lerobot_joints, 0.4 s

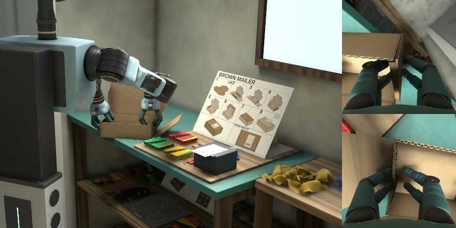R joints 60 23 -65 64 60 -88 -77, 568 -161 892, 0 0 -100, -38 92 0, 20, tips 19 -19 131, 19 17 131, -19 18 130, -19 -20 131. L joints 60 24 -83 89 50 -74 -11, 510 38 878, 26 -8 -96, -18 97 -13, 3, tips 19 12 129, 19 -8 128, -19 -8 128, -19 12 129. Torso joints 772. Base. Camera -1336 -968 1561, 90 34 -28, 35 -93 2
{"right_j1.pos": 59.9, "right_j2.pos": 22.8, "right_j3.pos": -65.2, "right_j4.pos": 64.3, "right_j5.pos": 59.9, "right_j6.pos": -87.7, "right_j7.pos": -76.6, "right_grip.pos": 18, "right_thumb_x.pos": 18.7, "right_thumb_y.pos": -18.7, "right_thumb_z.pos": 131.0, "right_index_x.pos": 18.6, "right_index_y.pos": 17.4, "right_index_z.pos": 130.9, "right_middle_x.pos": -18.6, "right_middle_y.pos": 18.1, "right_middle_z.pos": 130.5, "right_ring_x.pos": -18.6, "right_ring_y.pos": -20.0, "right_ring_z.pos": 131.0, "left_j1.pos": 60.0, "left_j2.pos": 23.5, "left_j3.pos": -82.5, "left_j4.pos": 89.3, "left_j5.pos": 50.4, "left_j6.pos": -74.1, "left_j7.pos": -11.2, "left_grip.pos": 3, "left_thumb_x.pos": 18.7, "left_thumb_y.pos": 11.9, "left_thumb_z.pos": 128.8, "left_index_x.pos": 18.6, "left_index_y.pos": -7.7, "left_index_z.pos": 128.3, "left_middle_x.pos": -18.6, "left_middle_y.pos": -7.9, "left_middle_z.pos": 128.4, "left_ring_x.pos": -18.6, "left_ring_y.pos": 11.7, "left_ring_z.pos": 129.2, "t1.pos": 771.9, "forward.pos": 0.0, "left.pos": 0.0, "turn_left.pos": 0.0}

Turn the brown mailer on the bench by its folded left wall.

{"right_j1.pos": 63.5, "right_j2.pos": 28.1, "right_j3.pos": -59.4, "right_j4.pos": 74.5, "right_j5.pos": 65.0, "right_j6.pos": -96.7, "right_j7.pos": -71.5, "right_grip.pos": 18, "right_thumb_x.pos": 18.7, "right_thumb_y.pos": -19.3, "right_thumb_z.pos": 131.5, "right_index_x.pos": 18.6, "right_index_y.pos": 17.5, "right_index_z.pos": 131.2, "right_middle_x.pos": -18.6, "right_middle_y.pos": 18.3, "right_middle_z.pos": 130.4, "right_ring_x.pos": -18.6, "right_ring_y.pos": -19.7, "right_ring_z.pos": 130.8, "left_j1.pos": 61.9, "left_j2.pos": 25.0, "left_j3.pos": -83.4, "left_j4.pos": 86.7, "left_j5.pos": 54.3, "left_j6.pos": -70.7, "left_j7.pos": -19.6, "left_grip.pos": 0, "left_thumb_x.pos": 18.7, "left_thumb_y.pos": -5.5, "left_thumb_z.pos": 120.2, "left_index_x.pos": 18.6, "left_index_y.pos": 16.5, "left_index_z.pos": 112.9, "left_middle_x.pos": -18.6, "left_middle_y.pos": 16.4, "left_middle_z.pos": 112.9, "left_ring_x.pos": -18.6, "left_ring_y.pos": -16.8, "left_ring_z.pos": 111.8, "t1.pos": 772.1, "forward.pos": 0.0, "left.pos": 0.0, "turn_left.pos": 0.0}
